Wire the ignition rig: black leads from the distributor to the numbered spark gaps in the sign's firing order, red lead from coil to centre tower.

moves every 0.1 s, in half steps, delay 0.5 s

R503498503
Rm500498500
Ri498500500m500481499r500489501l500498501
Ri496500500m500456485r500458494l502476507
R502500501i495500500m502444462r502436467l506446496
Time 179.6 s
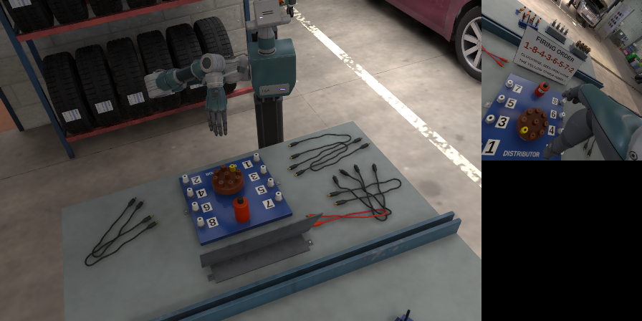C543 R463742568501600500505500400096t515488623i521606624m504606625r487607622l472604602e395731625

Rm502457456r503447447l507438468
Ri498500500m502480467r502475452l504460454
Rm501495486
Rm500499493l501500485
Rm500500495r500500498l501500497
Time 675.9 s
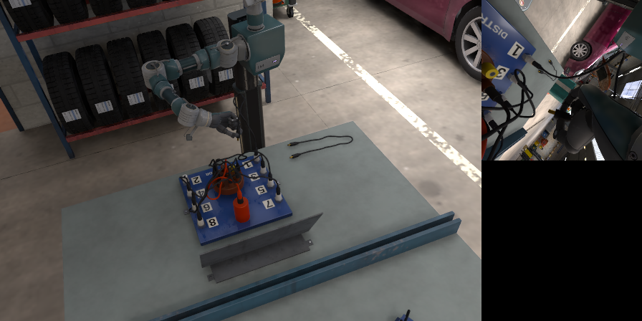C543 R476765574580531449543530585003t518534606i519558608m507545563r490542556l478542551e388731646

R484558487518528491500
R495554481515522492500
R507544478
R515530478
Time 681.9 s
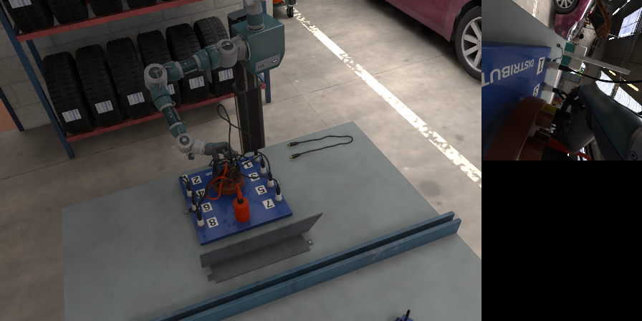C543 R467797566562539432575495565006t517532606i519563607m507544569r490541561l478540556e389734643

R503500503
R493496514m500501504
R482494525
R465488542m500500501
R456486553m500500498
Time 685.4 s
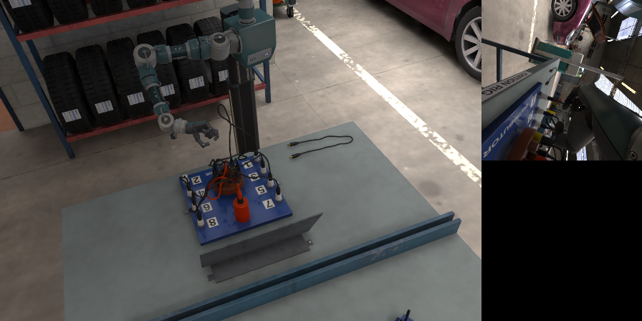C543 R445794598562539432575495566014t517527606i517567608m506544574r490540566l478540559e374726675

hold
R517498516501498498500
R535500532504496493500
R555504552509490485500
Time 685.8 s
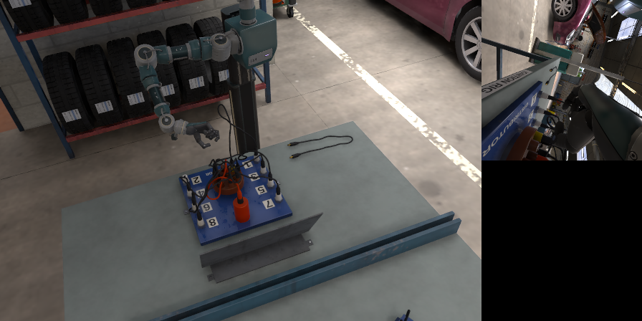C543 R445794597562539432575495566014t517527606i517567608m506544574r490540566l478540559e375726674

R567510561513484480500
R575514570516478475500
R580516572516474473500
R583514574512470474500
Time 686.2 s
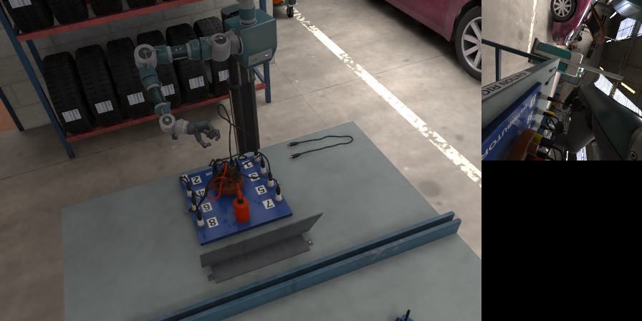C543 R447794599563539433574494567014t517527606i517567608m506544574r490540566l478540559e375726675

R585512573509470477500
R587510573506468482500
R587508573503466487500
R586504569497462497500
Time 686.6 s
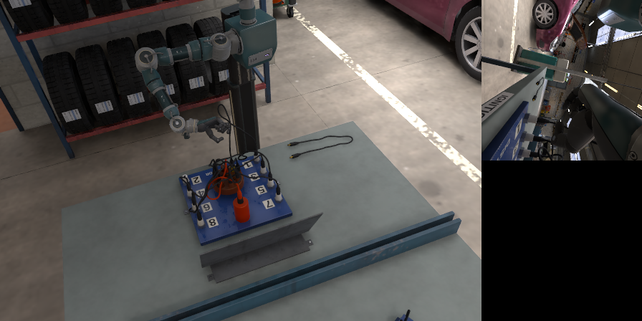C543 R461796612576535445564477573014t517527606i517567608m506544574r490540566l478540559e376728671

R585502565493462506500
R576500555490466517500
R565498545490472525500
R553496536489476532500
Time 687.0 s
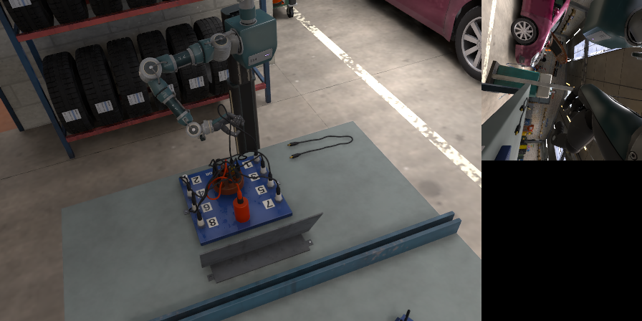C543 R478798627590525464543465583014t517527606i517567608m506544574r490540566l478540559e380734660

R544496528488478534500
R540496521488482534500e527494466
R536496513490484535500
R532496511491486537500
